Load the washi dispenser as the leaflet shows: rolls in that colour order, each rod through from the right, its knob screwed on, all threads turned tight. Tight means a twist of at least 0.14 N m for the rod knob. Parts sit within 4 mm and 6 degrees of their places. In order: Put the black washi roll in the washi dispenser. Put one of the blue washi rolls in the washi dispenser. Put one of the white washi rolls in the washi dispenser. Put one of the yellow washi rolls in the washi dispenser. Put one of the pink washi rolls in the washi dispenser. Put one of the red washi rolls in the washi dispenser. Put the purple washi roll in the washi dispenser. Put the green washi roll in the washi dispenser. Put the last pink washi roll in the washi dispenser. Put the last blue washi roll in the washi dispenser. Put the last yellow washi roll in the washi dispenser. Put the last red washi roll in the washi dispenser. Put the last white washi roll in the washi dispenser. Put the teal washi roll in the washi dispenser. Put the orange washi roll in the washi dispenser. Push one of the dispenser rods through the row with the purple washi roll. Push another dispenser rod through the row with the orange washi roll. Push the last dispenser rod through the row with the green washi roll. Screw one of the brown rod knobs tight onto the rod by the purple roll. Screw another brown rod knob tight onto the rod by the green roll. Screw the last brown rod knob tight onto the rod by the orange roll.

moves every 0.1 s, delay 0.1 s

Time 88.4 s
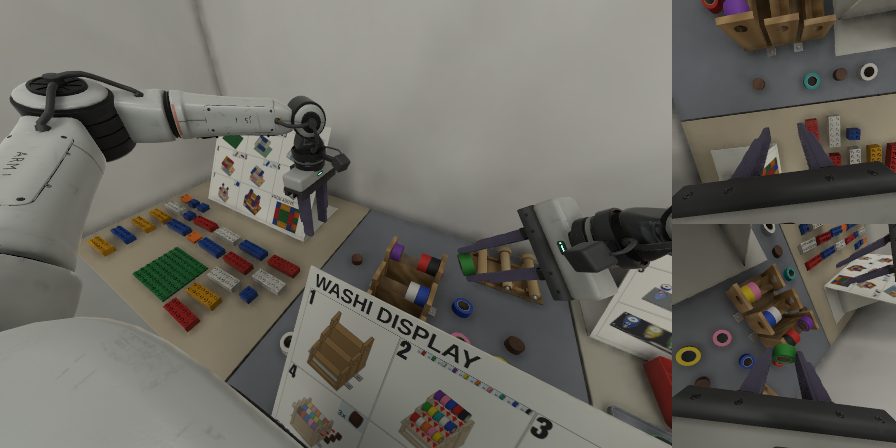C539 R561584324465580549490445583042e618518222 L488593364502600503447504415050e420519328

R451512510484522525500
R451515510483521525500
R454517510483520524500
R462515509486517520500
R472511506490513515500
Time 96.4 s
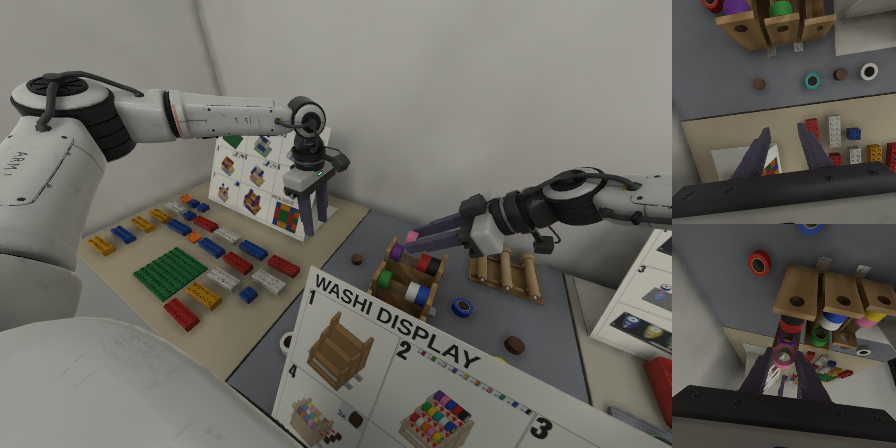C539 R543587344444571543447509416042e596508248 L488594364502600503447504415050e420519328

hold
R500502499
R500510499500500501500
R500519500
R499523501
R499522501
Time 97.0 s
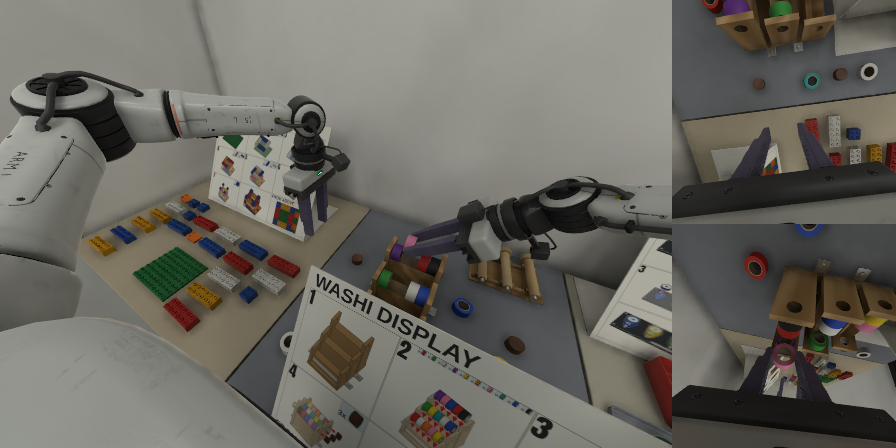C539 R543591343443570543447509416042e597511249 L488593364502600503447504415050e420519328

R499518500
R499513500500500499510
R499507500500500499509
R500502501500500500500
hold
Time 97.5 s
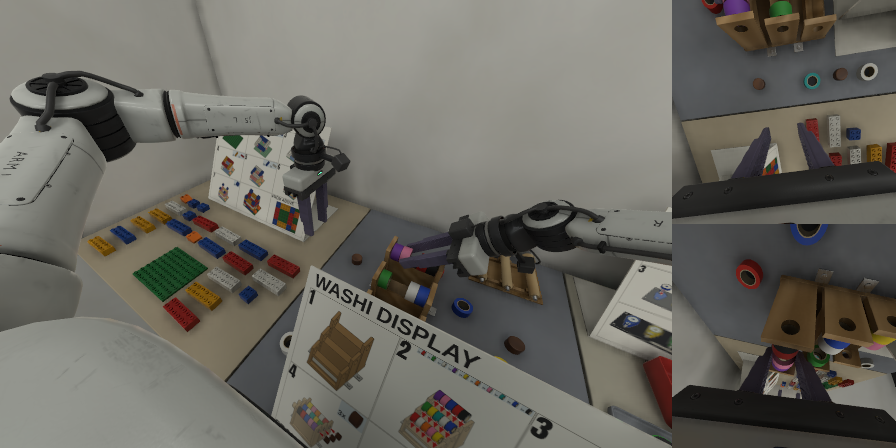C539 R543600344443570543447509416042e597516251 L488593364502600503447504415050e420519328

R500500500
hold
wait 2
R502487497
R506473494500500500507
R515465489499498500500
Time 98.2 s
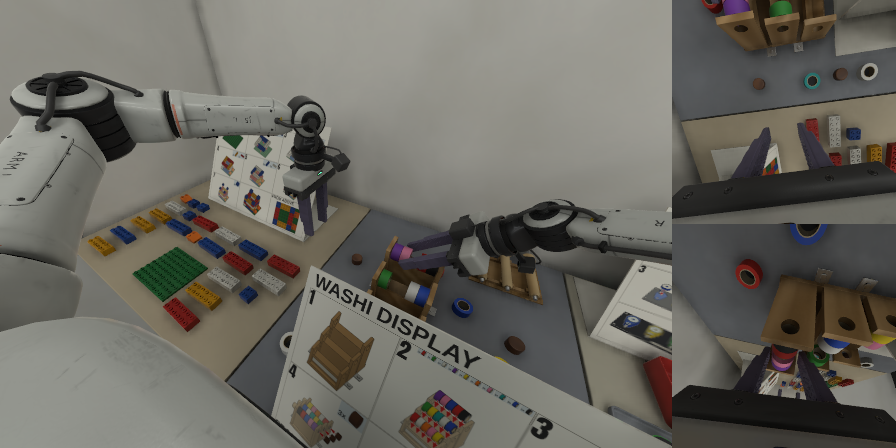C539 R543598343443570543447509416051e598515250 L488593364502600503447504415050e420519328

R525466483498494500500e514488480
R537479479497491501500e523507480
R545498477496490501500e524521484
R543522478497490501500e519529491
R537540481497491502500e512535499
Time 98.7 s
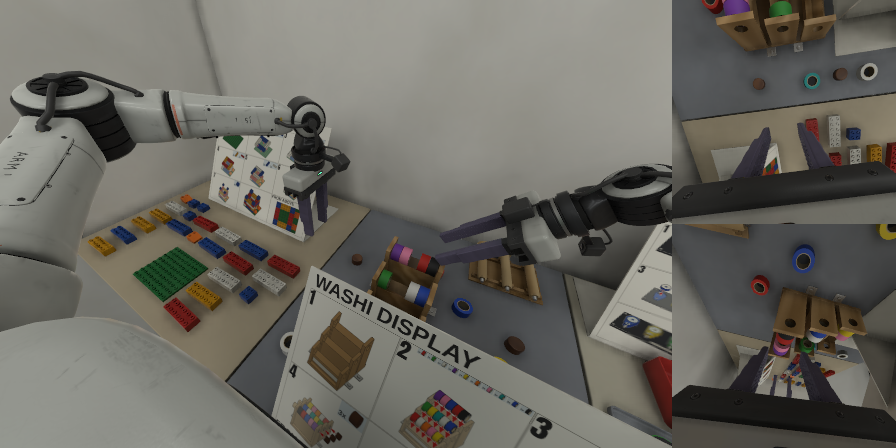C539 R559586334439571534457505410058e606514240 L488594364502600503447504415050e420519328

R530550484497493502500e507538504
R526551487498494501500e502536507
R520542489499495500500
R514531492499497500500
R508516497
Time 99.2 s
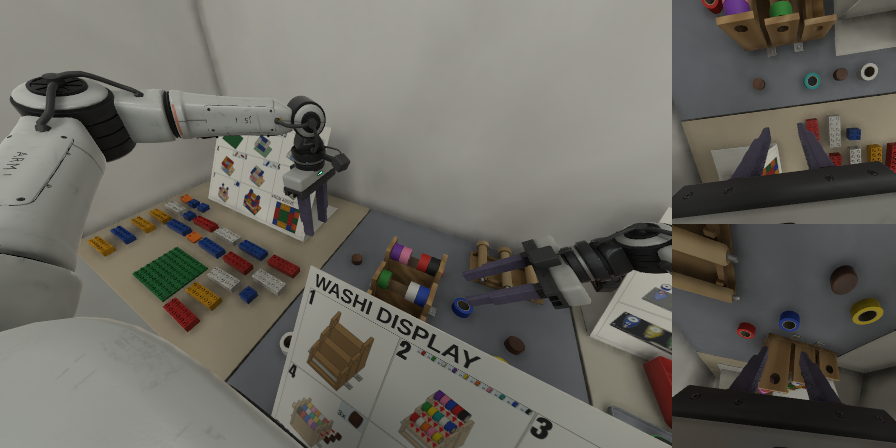C539 R575609325433571522469500405058e610532241 L488593364502600503447504415050e420519328

R503505499
R500500500
hold
R500502501
R500514501
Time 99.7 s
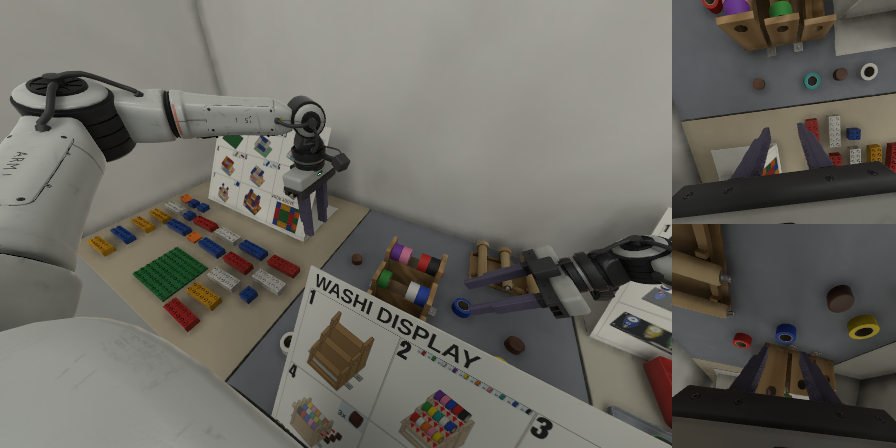C539 R577613324433571521470500405058e610535242 L488593364502600503447504415050e420519328

R499525500500499500500
R499526500
R500520500
R500511500
hold
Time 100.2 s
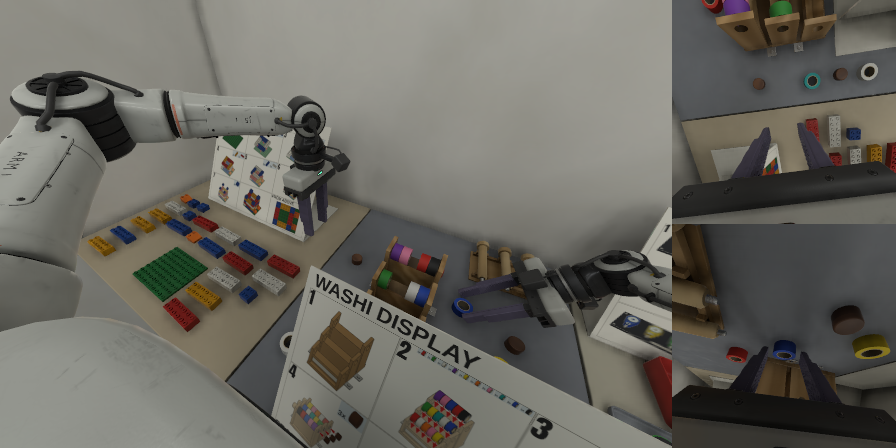C539 R577624324432571520471500404058e607543244 L488593364502600503447504415050e420519328

hold
R500500500500500500481
hold
hold
hold
hold
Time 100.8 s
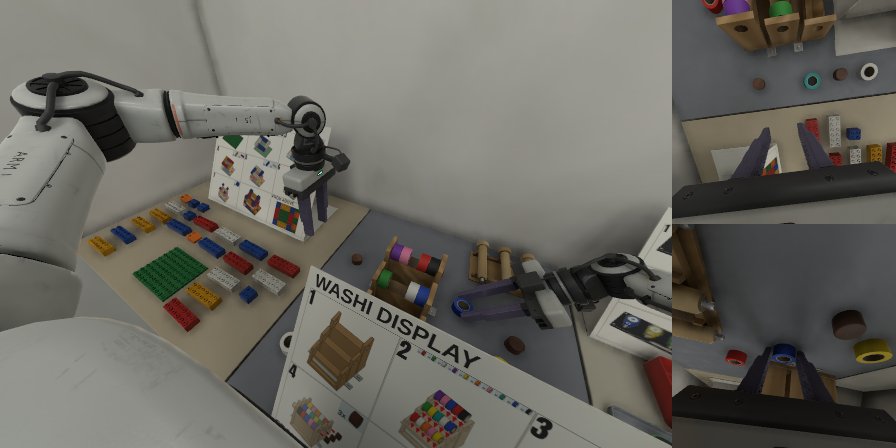C539 R577625324432571521471500404042e607543245 L488593364502600503447504415050e420519328

hold
R500500500500500500496
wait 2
R499486500501499499500
R497472499504496498500
R491463497512489495500
R484462495520481493500
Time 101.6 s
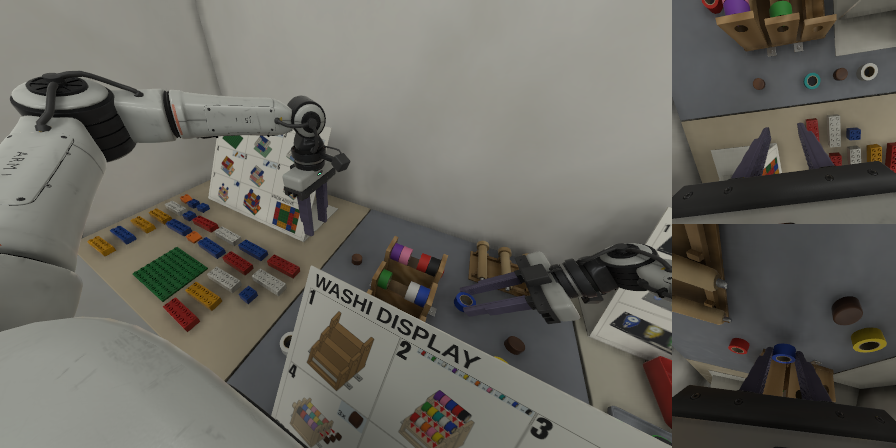C539 R576617324433572521475506403041e609539243 L488593364502600503447504415050e420519328

R481463494524476491500
R480466494525475490500
R480468494526475490500
R480469494526475490500
R482472497525475490500e503486490
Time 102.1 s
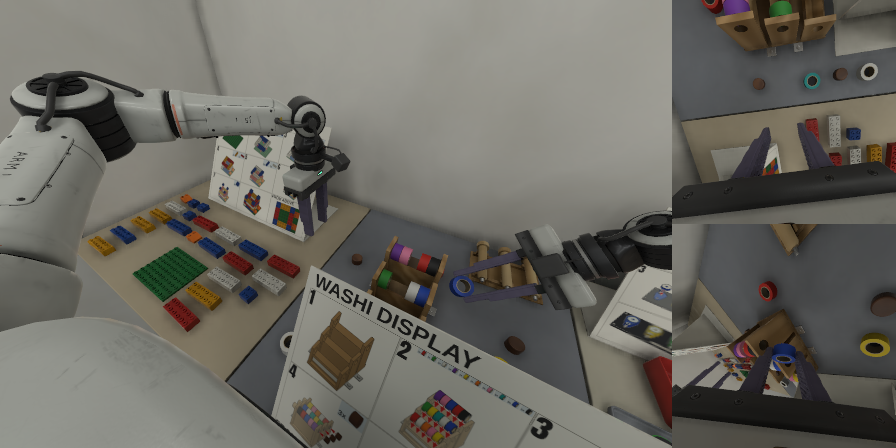C539 R565598321437573526524550417041e614526233 L488593364502600503447504415050e420519328

R483476499524475489500
R484480502525475489500
R486484504525474489500
R488487507524475489500
R488490509524475488500
